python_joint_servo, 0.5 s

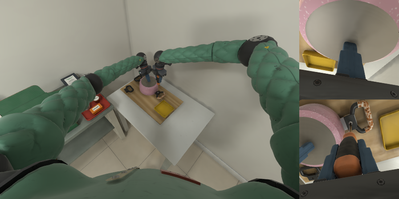R joints 83 18 -114 76 90 -64 -73, 856 -7 947, -1 0 -100, -74 -68 1, 29. L joints 59 14 -70 44 -94 83 73, 926 78 865, -28 -32 -90, 76 -65 -1, 0. Torso joints 912. Base. Head 5 53. Camera 139 6 1661, 59 5 -81, 8 -100 0
right.servo_j([1.454, 0.307, -1.982, 1.324, 1.570, -1.114, -1.273])
right.gripper.move(0.029)
left.servo_j([1.034, 0.246, -1.227, 0.762, -1.647, 1.441, 1.270])
left.gripper.move(0.000)
torso.move(0.912)
base.move(0.000, 0.000, 0.000)
head.move(0.082, 0.934)

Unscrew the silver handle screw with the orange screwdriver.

right.servo_j([1.455, 0.312, -1.988, 1.341, 1.558, -1.101, -2.138])
right.gripper.move(0.000)
left.servo_j([1.028, 0.241, -1.228, 0.750, -1.650, 1.429, 1.262])
head.move(0.080, 0.932)
